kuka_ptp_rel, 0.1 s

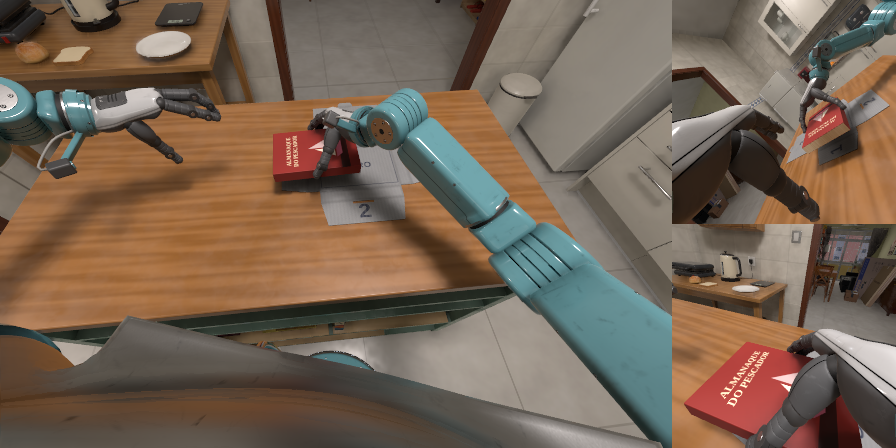R joints 61 1 -54 79 41 -58 52, 554 145 72, -16 57 -81, 95 30 2, 96, tips 15 -22 118, 21 113 120, 4 113 121. L joints -6 73 15 105 132 -46 -64, 475 353 136, 35 -41 -84, -54 64 -54, 96, tips 15 12 123, 21 -106 124, 4 -106 125. Torso joints 264. Base. Camera 152 13 463, 50 11 -86, 20 -98 0

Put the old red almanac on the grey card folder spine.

R: PTP_REL {A1 0.00, A2 0.02, A3 0.02, A4 -0.05, A5 0.06, A6 0.04, A7 -0.05}
L: PTP_REL {A1 0.12, A2 0.06, A3 -0.17, A4 0.00, A5 0.01, A6 0.07, A7 0.01}
SET_base({forward 8.3, left -18.6, turn_left 0.00})
